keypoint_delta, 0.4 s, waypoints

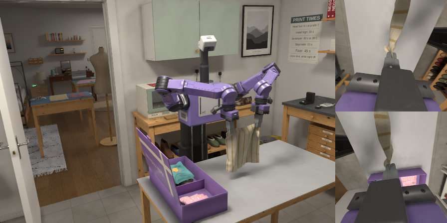R 315 494 1312, 10 99 4, 43 0 -90, 2. L 487 495 1392, -10 99 -5, -43 0 90, 2. Base. Camera 786, -1 27 96, 100 5 0

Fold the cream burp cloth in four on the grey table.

R500500500498500504502500496 L500500500502500496498500504 B500500500
